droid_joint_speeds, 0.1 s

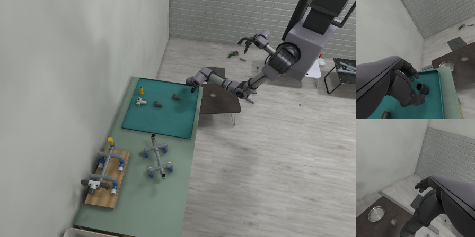R joints -10 4 119 -6 -68 47, 445 -302 200, 22 27 -94, 79 -61 1, 96, tips 15 -12 123, 26 105 124, 5 106 125, -11 40 66, -27 37 59. L joints 17 -3 71 18 -56 -36, 557 195 56, 0 0 -100, -86 50 0, 42, tips 15 -17 125, 23 -74 125, 5 -74 125, -11 -40 66, -27 -38 59. Torso joints 586. Base. Camera -123 1268 1428, 35 -46 -82, -77 -63 3

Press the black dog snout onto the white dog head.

[0.01, 0.00, 0.00, 0.00, 0.00, 0.00, 0.00, 0.000, 0.000, 0.000, 0.000, 0.000, 0.000, 0.000, 0.000, 0.000, 0.000, 0.000, 0.000, 0.000, 0.000, 0.000, 0.05, 0.01, -0.18, 0.04, 0.12, -0.05, 0.65, 0.000, -0.032, 0.000, -0.002, 0.017, 0.000, 0.000, 0.017, 0.000, 0.000, 0.000, 0.000, 0.000, 0.000, 0.000, 0.000, 0.000, 0.000, 0.00]
